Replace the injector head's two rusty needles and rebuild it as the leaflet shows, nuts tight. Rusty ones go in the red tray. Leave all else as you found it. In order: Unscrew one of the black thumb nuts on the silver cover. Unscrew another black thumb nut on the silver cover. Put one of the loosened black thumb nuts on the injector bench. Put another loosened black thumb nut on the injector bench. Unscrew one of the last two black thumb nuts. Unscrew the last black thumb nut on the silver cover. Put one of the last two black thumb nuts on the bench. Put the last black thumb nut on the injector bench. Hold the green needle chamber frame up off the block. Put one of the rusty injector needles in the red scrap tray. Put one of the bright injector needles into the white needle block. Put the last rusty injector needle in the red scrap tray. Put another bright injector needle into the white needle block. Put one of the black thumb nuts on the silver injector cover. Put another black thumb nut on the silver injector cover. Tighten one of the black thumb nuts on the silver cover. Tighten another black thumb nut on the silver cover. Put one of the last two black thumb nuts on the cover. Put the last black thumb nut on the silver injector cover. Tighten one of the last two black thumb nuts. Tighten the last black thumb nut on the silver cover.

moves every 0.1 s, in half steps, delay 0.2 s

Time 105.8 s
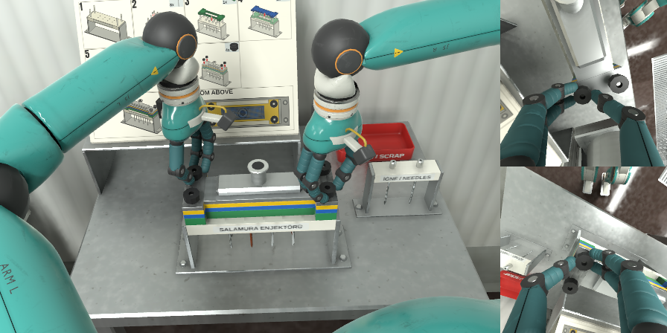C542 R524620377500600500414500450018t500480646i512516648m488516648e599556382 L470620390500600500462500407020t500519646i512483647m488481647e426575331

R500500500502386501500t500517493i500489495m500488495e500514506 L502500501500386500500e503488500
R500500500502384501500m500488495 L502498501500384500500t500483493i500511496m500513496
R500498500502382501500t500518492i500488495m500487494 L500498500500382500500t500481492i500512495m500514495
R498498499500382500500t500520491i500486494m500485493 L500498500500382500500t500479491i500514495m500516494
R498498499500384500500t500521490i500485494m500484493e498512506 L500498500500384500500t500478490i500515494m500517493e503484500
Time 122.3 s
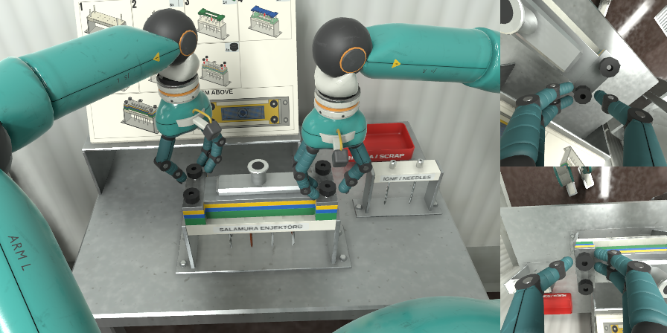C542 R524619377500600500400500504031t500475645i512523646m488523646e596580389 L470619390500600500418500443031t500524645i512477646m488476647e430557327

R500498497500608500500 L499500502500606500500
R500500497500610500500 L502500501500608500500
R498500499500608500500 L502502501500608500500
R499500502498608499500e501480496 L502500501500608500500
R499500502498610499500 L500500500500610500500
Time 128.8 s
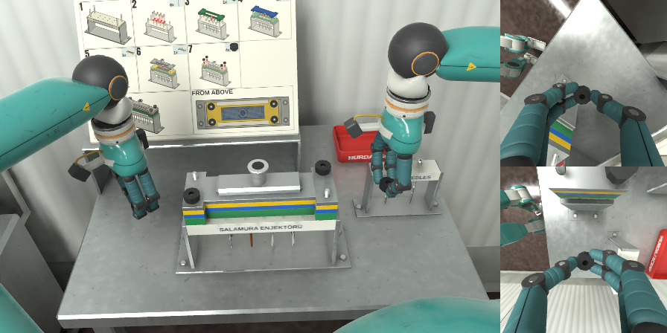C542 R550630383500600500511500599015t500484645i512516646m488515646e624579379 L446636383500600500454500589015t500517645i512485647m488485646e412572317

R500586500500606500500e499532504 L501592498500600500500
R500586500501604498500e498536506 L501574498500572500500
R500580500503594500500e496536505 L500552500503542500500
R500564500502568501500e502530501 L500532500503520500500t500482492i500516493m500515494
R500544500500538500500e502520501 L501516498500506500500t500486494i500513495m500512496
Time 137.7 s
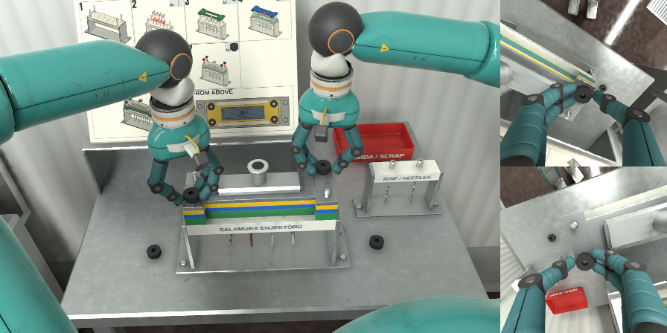C542 R524620390500600500402500521026t500478645i512521647m488522646e597579389 L470620377500600500411500454026t500523645i512480647m488479647e425548318

R500500500500548500500 L500500500500550500500i500499500
R500500500500592500500e504488498 L499502502499592502500
R498500499498612499500 L499502502499610502500e493518505
R498498499498616499500 L502500501500614500500
R498498499500616500500 L502498501500614500500
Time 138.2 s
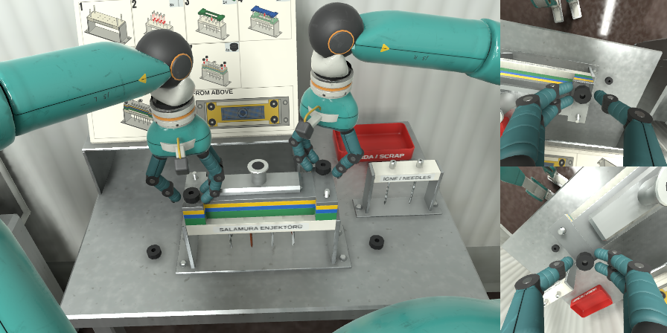C542 R524620390500600500430500571031t500476645i512524647m488524646e598577388 L470620377500600500400500510031t500524645i512476647m488477647e424551319

R500500500500616500500e504482495 L500500500500614500500
R500500500498616499500 L500500500500614500500
R497500500498616499500 L502500501500614500500
R497502500498616499500 L502504501500616500500
R499498502501616498500 L502500501500616500500
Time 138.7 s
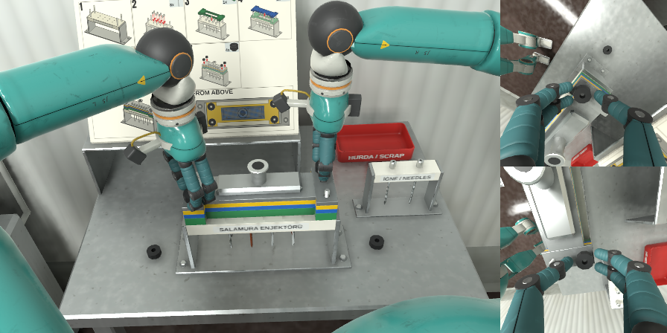C542 R523620390500600499532501595031t500476645i512524647m488524646e598574388 L470620377500600500462500593031t500524645i512476647m488477647e422557320

R500500500501614498500e503482497 L501500498500614500500e497510503
R500500500500614500500 L501500498500614500500
R500498500500616500500 L501500498500614500500
R500500503500618500500 L501500498500614500500
R500500503498616499500e500484497 L501500498500614500500
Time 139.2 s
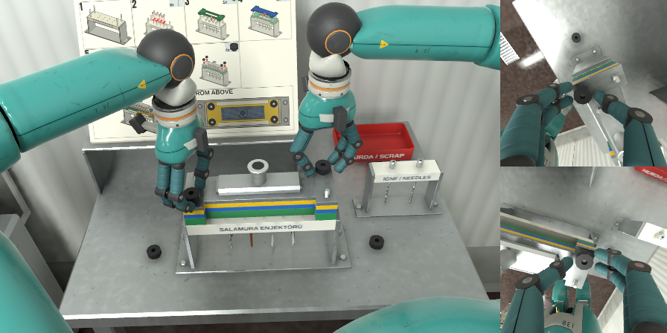C542 R523620390500600500599500514031t500476645i512524647m488524646e598570387 L471620377500600500565500576031t500524645i512476647m488477647e421561321

R500500500498616499500 L500500500500616500500
R500500500500616500500 L500500500500616500500
R502502501500616500500e502484494 L498502499500616500500e497512503
R500498500500614500500 L501500498500614500500
R500498500498616499500 L500498497500614500500
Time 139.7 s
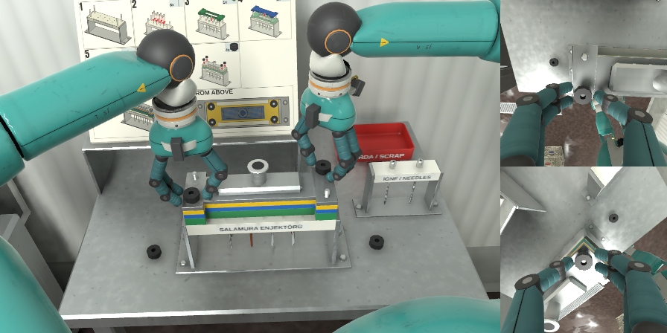C542 R523620390500600500558500418031t500476645i512524647m488524646e599566386 L471620377500600500597500478031t500524645i512476647m488477647e419566322

R500500500498618499500 L498500499500614500500
R502500501498618499500e504482493 L500502500500616500500e499514502
R503500500500616500500 L500500500500614500500
R501500498500616500500t500504500i500496500m500497500 L500498500500614500500t500497500i500504500m500504500
R501500498498614499500i500495500m500496500 L497500500500614500500t500496500i500505500m500505500e502506504
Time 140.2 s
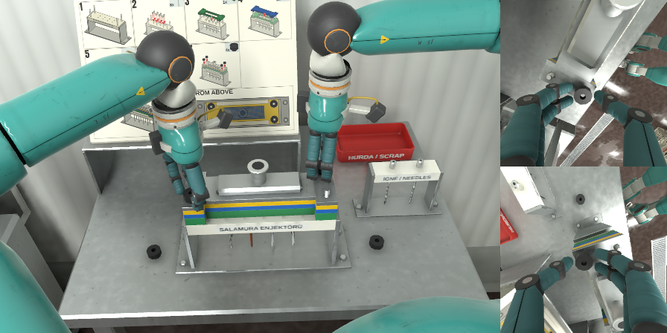C542 R524620391500600500453500412031t500476645i512524647m488524646e599562384 L471620377500600500525500403031t500524645i512476647m488477647e419570323

R500500500498606499500t500504500i500495500 L497502500500606500500i500505500m500505500
R500500500500568500500t500504500i500495500m500496500 L500500500500568500500t500496501i500505500m500505500
R500500500500526500500t500504500i500495500m500496500 L500502500499526502500t500496501i500505500m500505500
R500500500t500499500i500495500 Lt500496500i500505500m500500499
R498500499500490500500i500500499m500496501 L500500500500490500500t500498499i500501499m500501499
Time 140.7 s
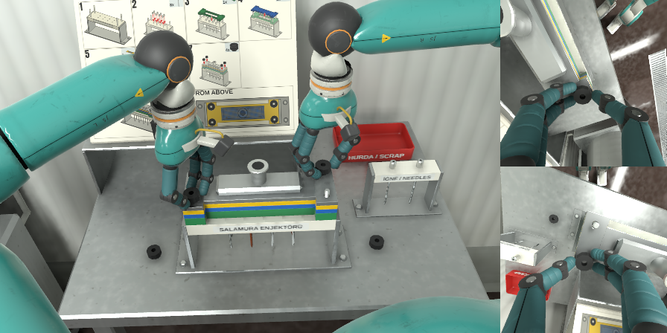C542 R524620390500600500405500467021t500481646i512518647m488519646e599559383 L470620377500600500453500411020t500519646i512483647m488483647e418572324

R498500499500448500500m500496501 L501500498500448500500t500491496i500506497m500507497
R500500500500406500500m500496500e500508503 L501500498500406500500t500484493i500511495m500514495
R500500503500388500500t500505499i500496500m500497499 L502498501500388500500m500513496
R500500500500384500500t500513495i500490497m500492496 L502498501500384500500t500485494i500511496m500513496e503484497
R500500500502384501500t500520492i500484495m500486494 L502498501500384500500t500483493i500513496m500513496
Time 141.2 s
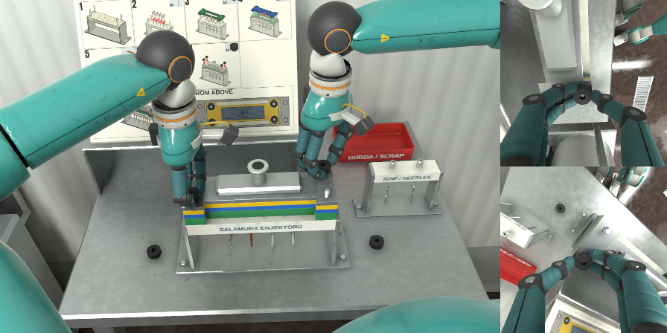C542 R523620391500600500440500420020t500479645i512517646m488515647e599561384 L470620376500600500511500401016t500517645i512485646m488484646e419571324

R500500500502382501500t500520491i500484494m500485493 L502498501500382500500t500480491i500514495m500515494
R500500500502382501500t500520492i500484494m500485494 L500498500502382501500m500516494e501484496
R500500500500382500500 L500498500502382501500t500480491i500514494
R500500500500384500500m500485494 L502498501500384500500e502482494
R500500500502384501500 L499498502500384500500
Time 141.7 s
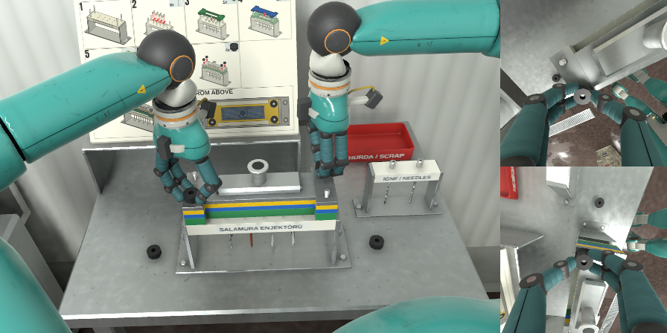C542 R523620390500600500545500411015t500482645i512515646m488514646e598566385 L471620377500600500594500466015t500517645i512485646m488485646e419566323

R500500500502382501500e499512504 L499498502500382500500
R500500500502382501500 L499498502500382500500
R500500500500384500500 L499498502500384500500
R500500500500382500500e500510503 L500498500500382500500e505478494
R501500498499382502500 L500498500500382500500
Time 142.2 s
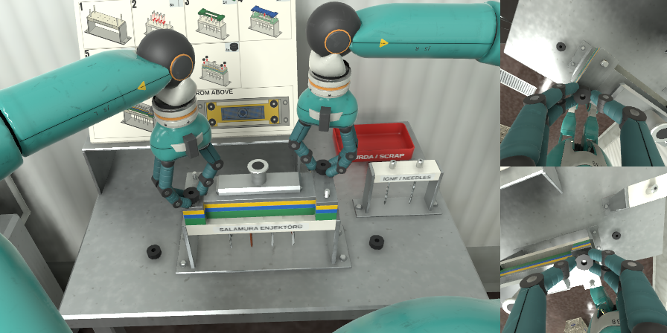C542 R523620390500600500600500501015t500482645i512515646m488514646e598570387 L471620377500600500573500569015t500517645i512485646m488485646e420563322

R501500498500384503500 L500498500500384500500
R498500499502384501500 L500498500500384500500
R500500497502382501500e497510503 L498498499502382501500e506476492
R501500498500382500500 L498498499500382500500
R501500498500382500500 L500498500500384500500
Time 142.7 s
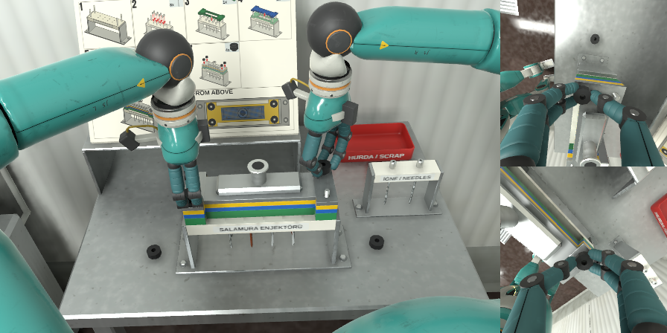C542 R523620390500600500544500590015t500482645i512515646m488514646e598573387 L470620377500600500470500595015t500517645i512485646m488485646e422557320

R501500498500384500500 L500498500500384500500
R501500498499384502500e499508502 L500498500500384500500e510478495
R501500498499382502500 L500498500500382500500
R501500498500382500500i500483493 L500498500500382500500
R501500498500382500500 L500498500500382500500
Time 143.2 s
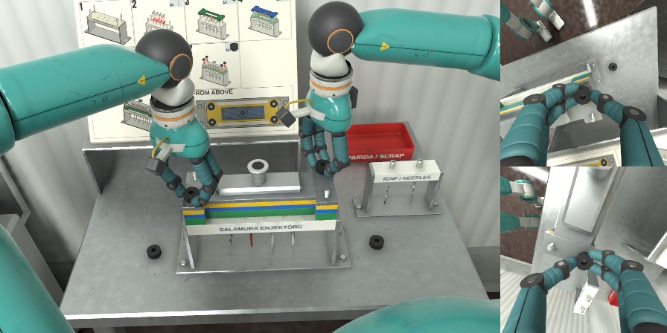C542 R524620390499600500439500579015t500482645i512515646m488514646e598577388 L470620377500600500401500516015t500517645i512485646m488485646e424552319

R501500498500390500500t500514494i500487495m500489496 L500498500500390500500t500485494i500511496m500512496e515474495
R501500498500432500500t500505499i500496499m500496499 L500498500500432500500t500495498i500504499m500504499
R501500498500474500500t500499500i500501500m500501500 L500498500500474500500t500501500i500499500m500499500
Rt500498500i500502500m500502500 Lt500502500i500498500m500498500
Rt500497500i500503500m500503500 Lt500503500i500497500m500497500
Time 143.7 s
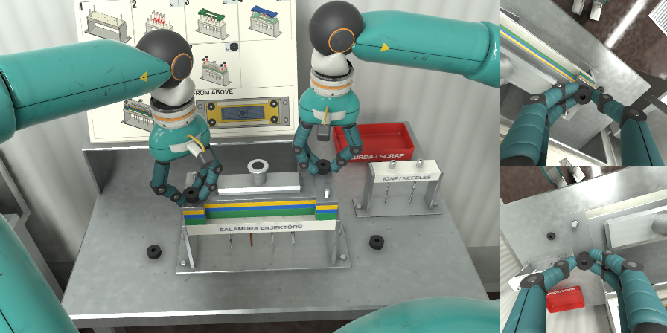C542 R524619390499600500401499515018t500481645i512516647m488516647e597580389 L470620377500600500417500444018t500519645i512484646m488484647e426547318

Rt500496500i500504500m500504500 Lt500503500i500496500m500496500
Rt500495500i500506500m500507500 Lt500505500i500494500m500494500
Rt500497500m500507500 Lt500503500
hold
R500500500501508498500i500501500m500501500 L500500500500508500500
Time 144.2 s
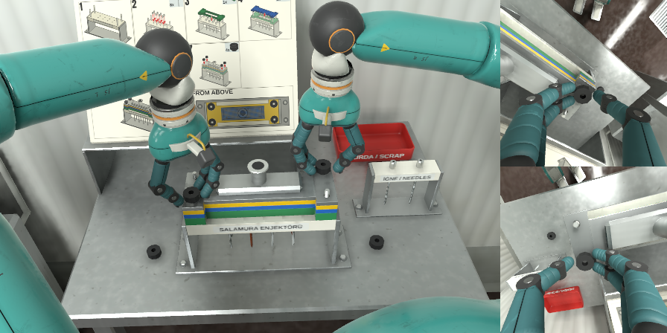C542 R524620390499600500401499515030t500476645i512522647m488523647e597580389 L470620377500600500417500444029t500524645i512478646m488478647e426547318

R500500500500548497500e498490499 L500500500500548500500
R498500499498592499500 L500500500500592500500
R498500499500612500500 L499500502500612500500
R500500500500618500500e505484497 L499500502500618500500
R500498500500618500500 L500500503500616500500
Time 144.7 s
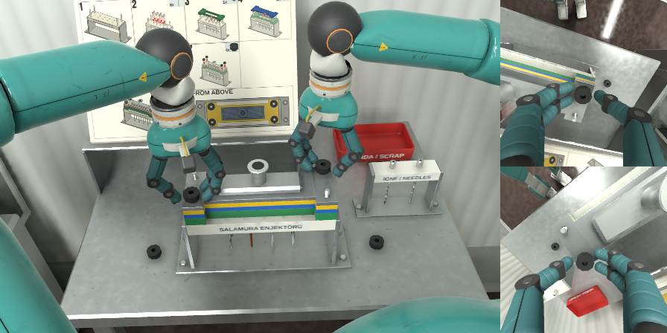C542 R524620390500600500426500567031t500476645i512523647m488524647e597578388 L470620377500600500400500499031t500524645i512477647m488476647e424551319

R498498499500618500500 L502500501500616500500
R497500500500616500500 L500502500500616500500e492518503
R497500500500616500500 L500500500500616500500
R500500500498618499500e500486497 L503500500500618500500
R500500500498616499500 L503500500500618500500
